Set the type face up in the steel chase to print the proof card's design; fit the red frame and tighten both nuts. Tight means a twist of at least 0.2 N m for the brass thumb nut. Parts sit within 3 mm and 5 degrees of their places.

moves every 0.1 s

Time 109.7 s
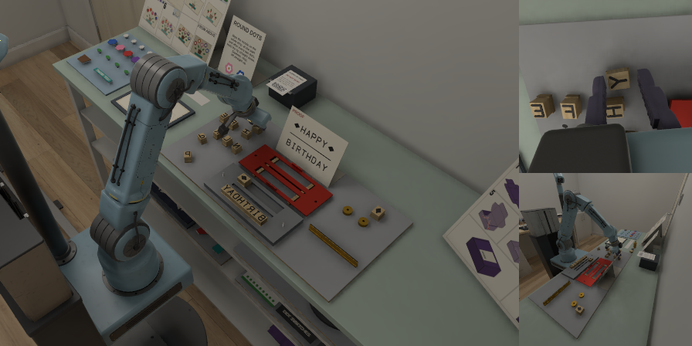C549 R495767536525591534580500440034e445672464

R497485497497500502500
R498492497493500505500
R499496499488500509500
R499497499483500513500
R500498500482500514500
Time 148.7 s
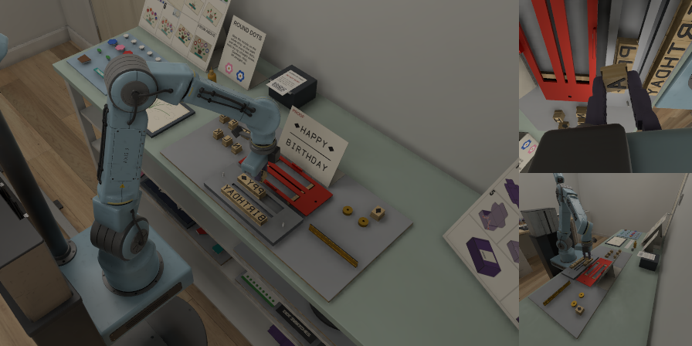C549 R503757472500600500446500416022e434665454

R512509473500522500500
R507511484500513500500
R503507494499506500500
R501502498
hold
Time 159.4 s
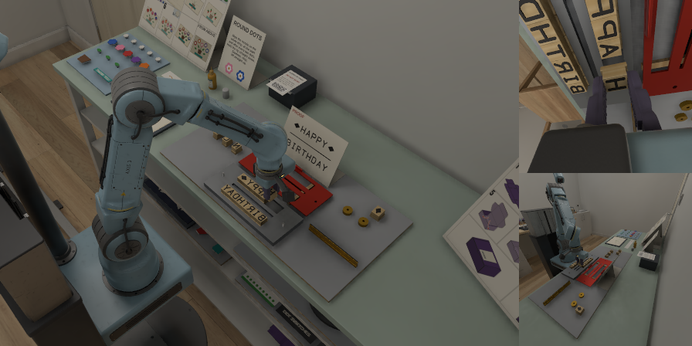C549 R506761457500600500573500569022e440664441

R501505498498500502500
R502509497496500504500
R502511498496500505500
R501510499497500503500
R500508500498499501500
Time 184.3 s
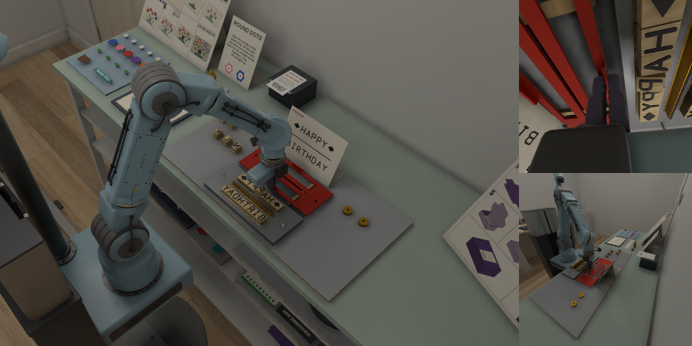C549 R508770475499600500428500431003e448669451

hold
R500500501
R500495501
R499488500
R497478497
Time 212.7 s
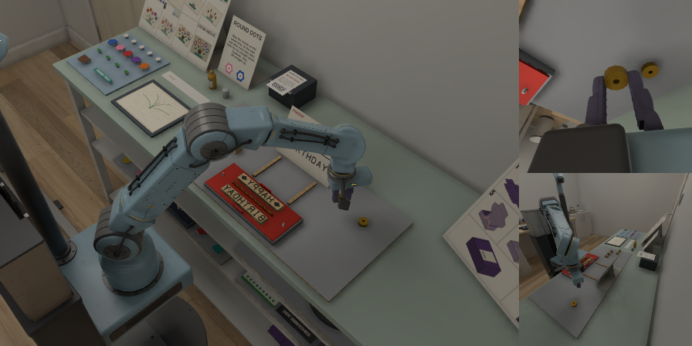C549 R548758452500600500596500527024e475681433

R458496481500458500500
R456500480499456501500
R456502480499457501500
R456502480500457501500
R461502482500462501500
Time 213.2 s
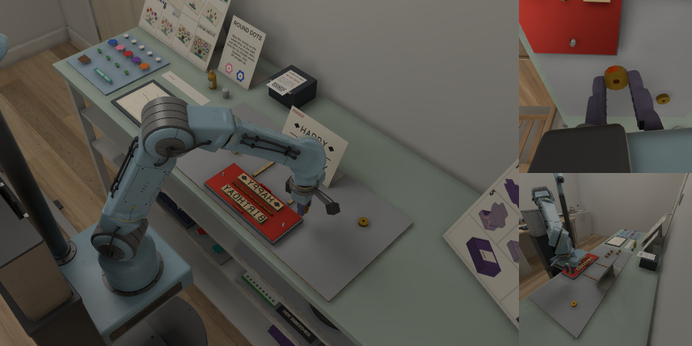C549 R524758441500600500547500588024e456669424

R466503485500467501500
R476504489500477500500
R484505492500485500500
R493504497
R498502499
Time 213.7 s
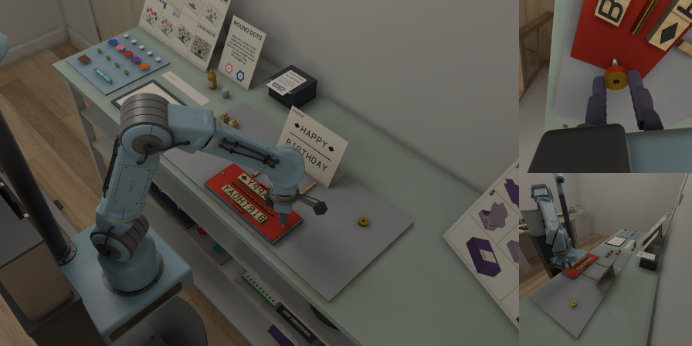C549 R515760437500600500517500598024e447666422

hold
hold
R501505500
R501511500
R501512500
R501509500
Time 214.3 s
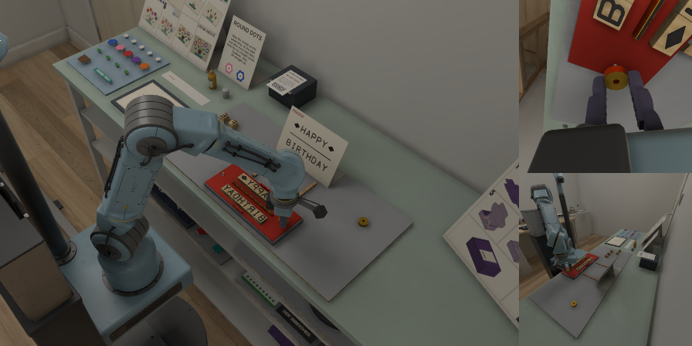C549 R515764436500600500518500598024e449667422

R500506500
R500504500500499500500
R500503500
R500503500
R500503500
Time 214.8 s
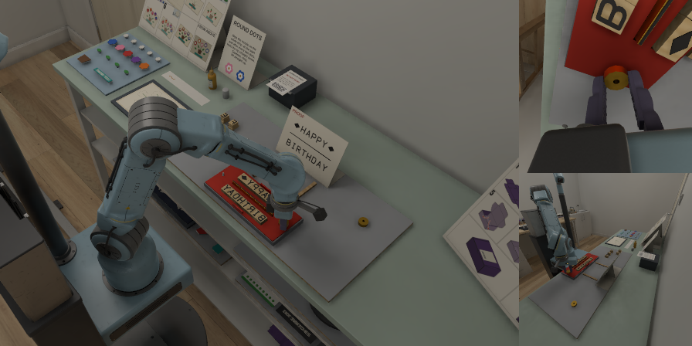C549 R515766437500600500517500599024e451667421

hold
hold
R498500501500518500500
R496500501500536500500
R496500503500546500500
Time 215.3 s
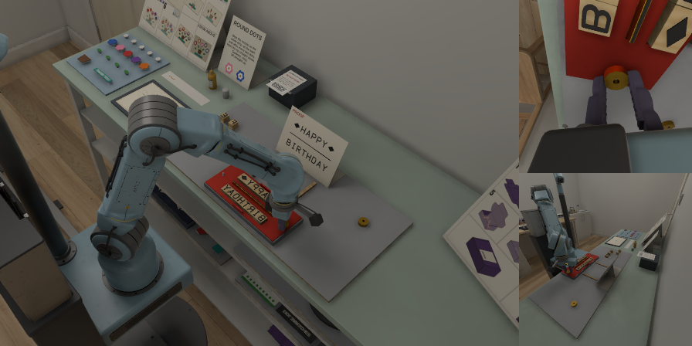C549 R514767437500600500542500591024e450667423

R496500503501549500500
R497500504501550500500
R498499505500550500500
R499499506500550499500
R500500506501550499500
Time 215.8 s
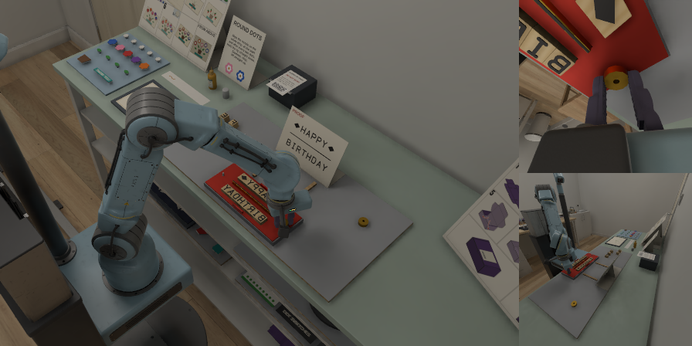C549 R512767439500600500598501519024e448666428

R501499506501550499500
R502499506500551499500
R503499505500551499500
R504499504501548499500
R505499503500543499500
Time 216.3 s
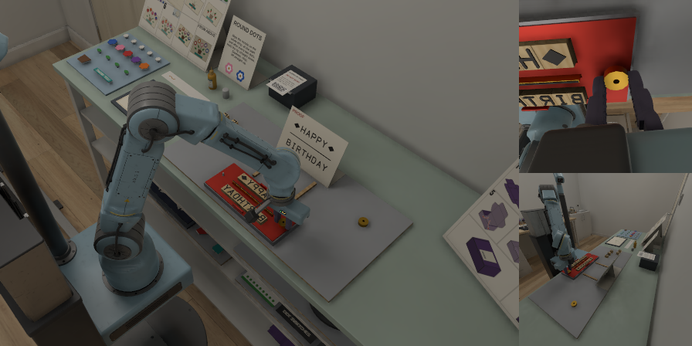C549 R513767441499600500573501432024e449666432

R504499502500528499500
hold
R502499500500502499500
hold
R502499500500500499500
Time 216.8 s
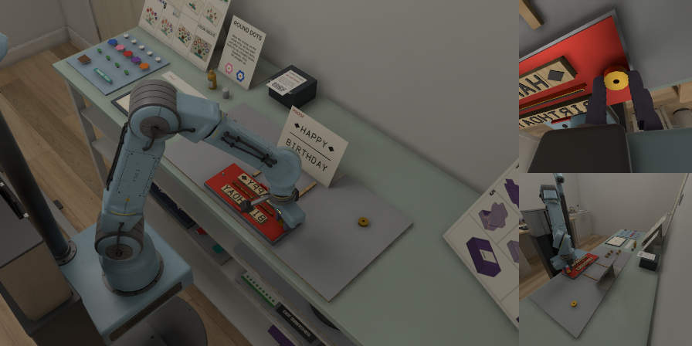C549 R513767442499600500553500415024e449666433

R502499501500510499500
R502499502500524499500
R503499502500538499500e502501502
R505499502500548499500
R505499501501553500500
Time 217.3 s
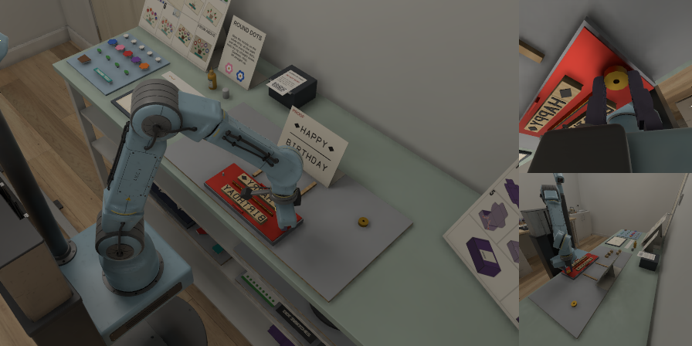C549 R515767443500600500503500400024e450667435

R505499500501553500500
R505499499500554499500
R505499497500555499500
R504499496501556500500
R503499496501555500500
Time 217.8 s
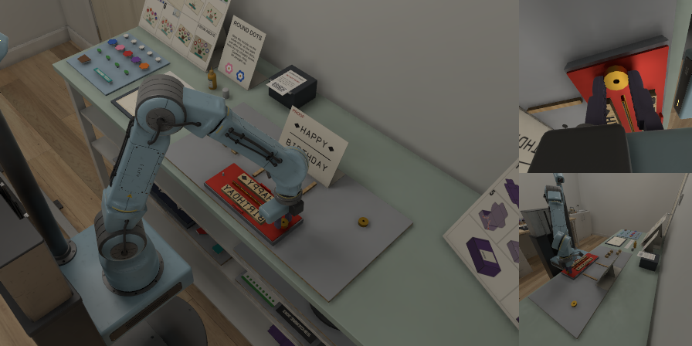C549 R518767442500600500416499446024e451668440

R502500495501555499500
R501500494501557499500
R500500494501557499500
R498500494500555499500
R497500495500556500500
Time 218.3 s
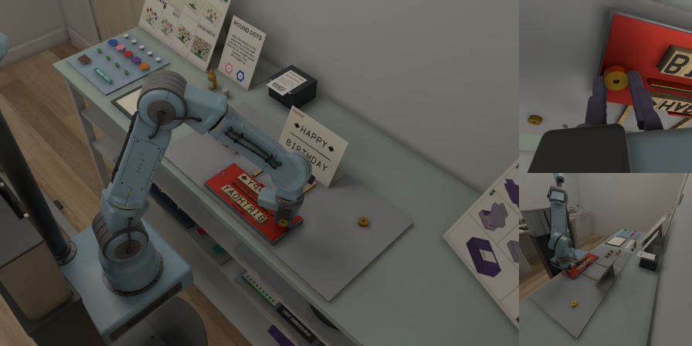C549 R518767439500600500412500547024e452669445

R496500495500555500500
R495500496500556499500
R494500497500556499500
R494500498500550500500
R495500499500541500500e497501508
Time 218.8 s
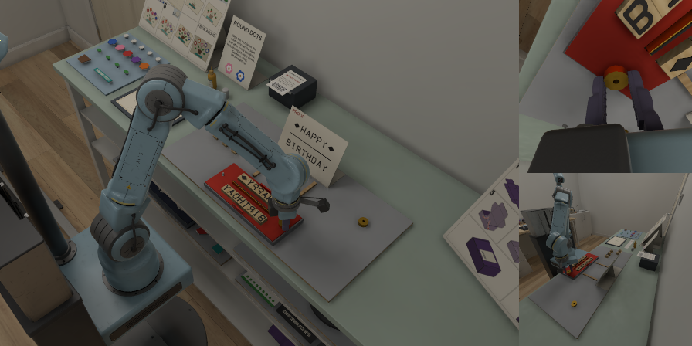C549 R516767437500600500493500600024e450670452

R496500500500526500500
R498500500500512500500
hold
hold
R499500499500499500513
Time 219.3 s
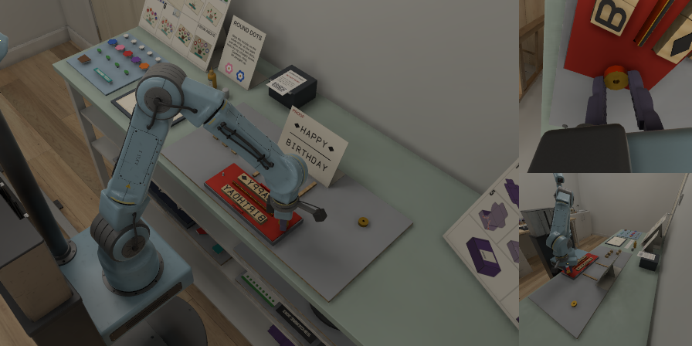C549 R515767437500600500518500598024e450670453

R499499498500497500500
R502499497500484500500
R505500498500469500500
R506500500500455500500
R507500503500446500500
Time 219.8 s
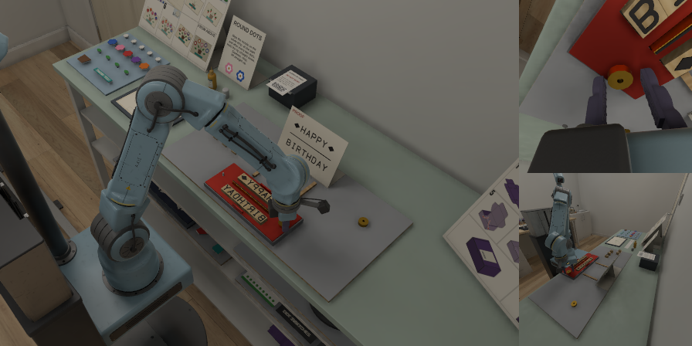C549 R516767436500600500475500597037e451669449

R507500505500442500500
R506500506500441500500
R504500507499442500500
R503500508499442500500
R501500509500442501500
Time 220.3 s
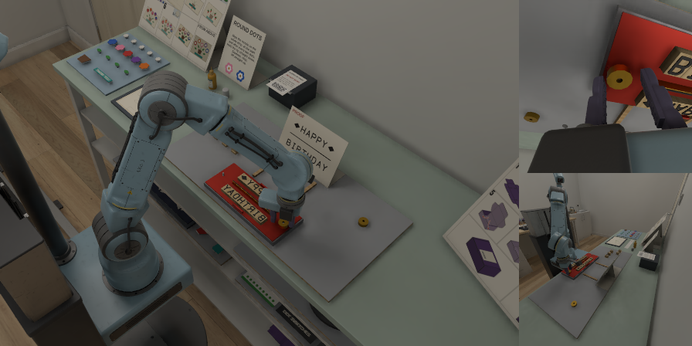C549 R519767439500600500402500522037e452669444

R499500508500442501500
R498500508499443500500
R496500507499444500500
R494500506500444500500
R493500504500444500500
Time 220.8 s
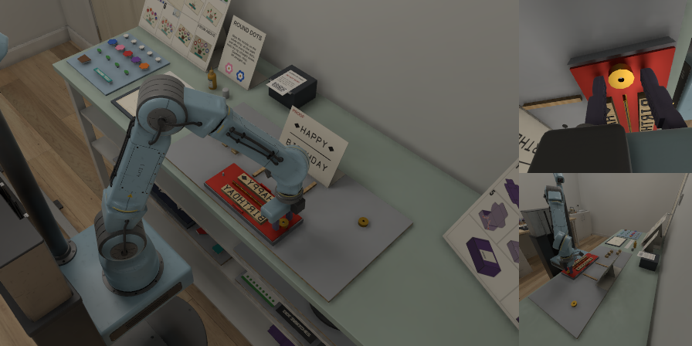C549 R518767443500600500434500425037e451668439

R492500503500445500500
R492500502499446500500
R493500500499448500500
R493500498499447500500
R493500496500448501500
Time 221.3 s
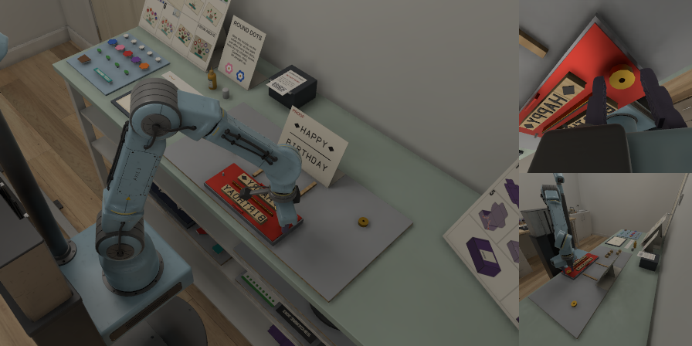C549 R514767444500600500529500404037e449666434

R494500496500449501500
R495500495500449500500
R496500494500450500500
R497500493500449500500
R499500492500450500500
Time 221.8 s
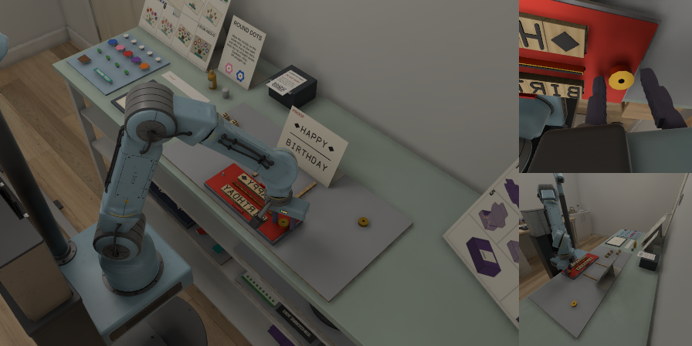C549 R511767441499600500595501469037e448666430

R500500492499450499500
R501500493499449500500
R503500493500450500500e503501488
R505500493500449500500e504502487
R505500494500449500500
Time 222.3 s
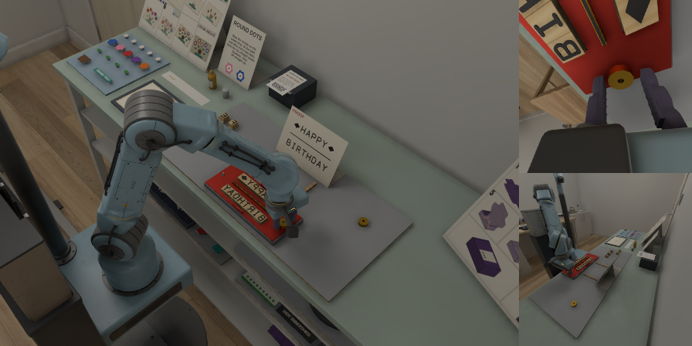C549 R512767437500600500580500560037e448666425

R505500497500450500500
R506500498500455500500
R506500500500462501500
R504500501500477501500
R502500500500491500500
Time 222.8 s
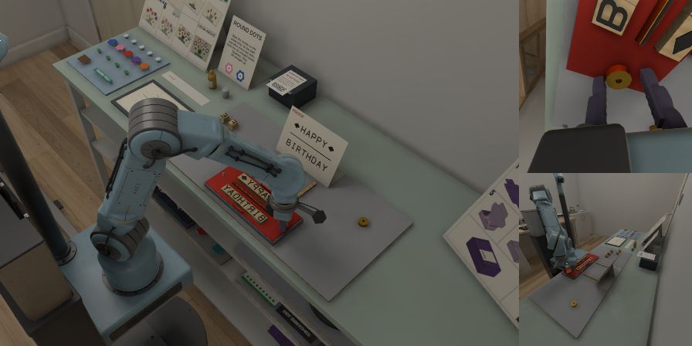C549 R515767436500600500518500598037e451667421

hold
hold
R500500501500501500479
R500500503500503500500
R498500503500516500500
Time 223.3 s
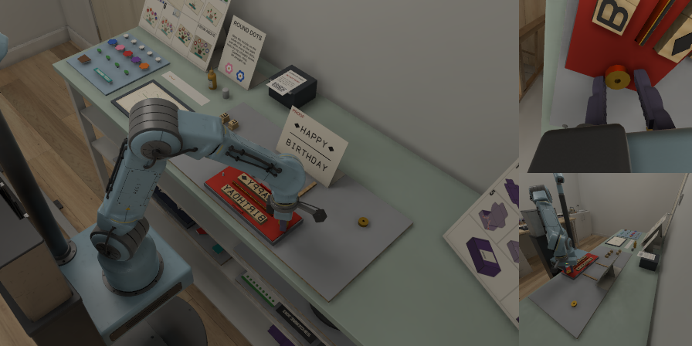C549 R515767436500600500519500598025e451667421

R497501502500531500500
R496501502500542500500
R495501503500550500500
R496501504500552500500
R496501505500551500500
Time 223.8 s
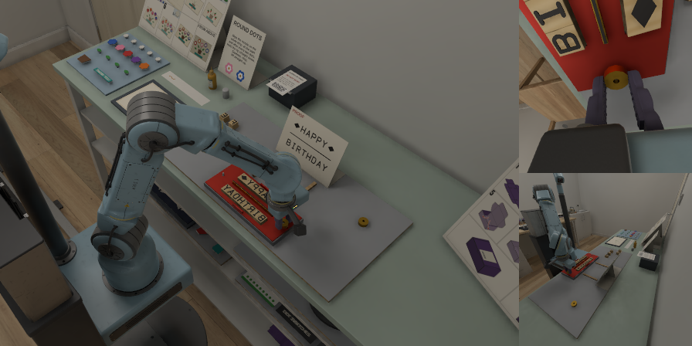C549 R513767438500600500583501556024e449666425

R497501505500551499500
R498501506501551499500
R499501506501551500500
R500500506500551500500
R501500506500551500500
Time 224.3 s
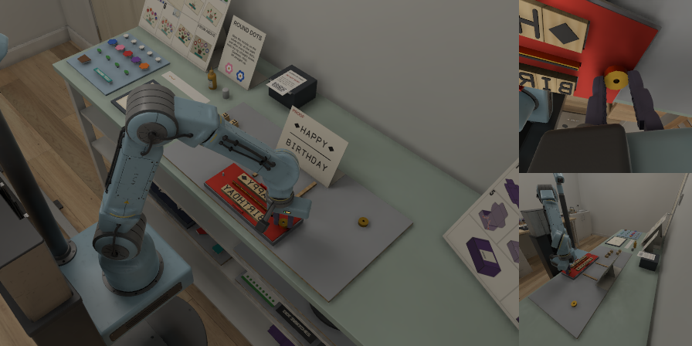C549 R512767440500600500594500465024e448666430

R502500505501550500500
R503500505501551500500
R504500504501552500500
R504500503500552500500
R505501502500553500500
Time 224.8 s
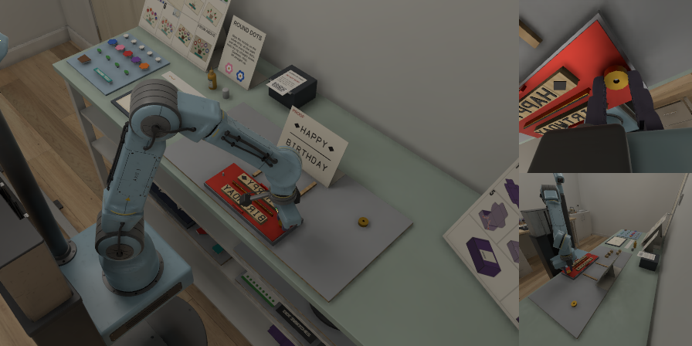C549 R514767442500600500524500403024e449667435

R505500501501553500500
R505500500501554499500
R505501499501555499500
R505501498501555500500
R504501497501555500500
